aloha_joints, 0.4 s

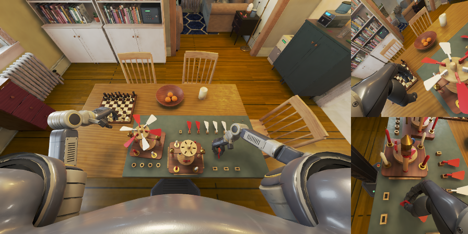R joints 70 53 -121 69 83 -59 -49, 304 -288 84, -49 -22 -84, 36 83 -43, 1, tips 15 39 124, 24 54 125, 6 55 125, -10 42 56, -22 42 51. L joints 100 33 -81 112 45 -77 -14, 414 340 318, 0 0 -100, -98 18 0, 36, tips 15 -21 125, 24 -72 126, 6 -72 125, -10 -40 66, -21 -39 60. Torso joints 775. Base. Head 0 58. Camera 102 0 872, 53 0 -85, 0 -100 0
[1.738, 0.584, -1.414, 1.953, 0.791, -1.347, -0.240, 0.38, 0.015, -0.021, 0.125, 0.024, -0.072, 0.126, 0.006, -0.072, 0.125, -0.010, -0.040, 0.066, -0.021, -0.039, 0.060, 1.219, 0.922, -2.104, 1.207, 1.456, -1.031, -0.856, 0.01, 0.015, 0.039, 0.124, 0.024, 0.054, 0.125, 0.006, 0.055, 0.125, -0.010, 0.042, 0.056, -0.022, 0.042, 0.051, 0.775, 0.000, 0.000, 0.000, -0.001, 1.012]

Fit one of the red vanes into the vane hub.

[1.737, 0.585, -1.413, 1.953, 0.793, -1.348, -0.239, 0.38, 0.015, -0.021, 0.125, 0.024, -0.072, 0.126, 0.006, -0.072, 0.125, -0.010, -0.040, 0.066, -0.022, -0.040, 0.059, 1.317, 1.042, -2.062, 1.452, 1.527, -1.139, -0.993, 0.00, 0.017, 0.055, 0.118, 0.022, 0.046, 0.122, 0.006, 0.047, 0.122, -0.011, 0.042, 0.056, -0.021, 0.042, 0.051, 0.775, 0.000, 0.000, 0.000, -0.001, 1.012]
